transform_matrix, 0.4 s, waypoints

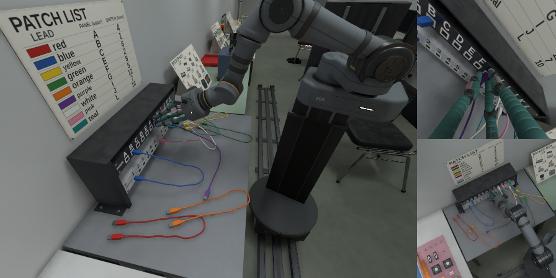R 427 -525 179, 29 -82 -49, 15 -47 87, 23. Base. Camera 843 -49 576, -66 -41 -63, -52 86 -1
matrix: 0.946 0.146 0.288 0.427 0.322 -0.468 -0.823 -0.525 0.014 0.872 -0.490 0.179; gripper: 0.023
base: 0.000 0.000 0.000

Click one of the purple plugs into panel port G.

matrix: 0.947 0.146 0.288 0.413 0.322 -0.467 -0.824 -0.483 0.014 0.872 -0.489 0.190
base: 0.000 0.000 -0.001
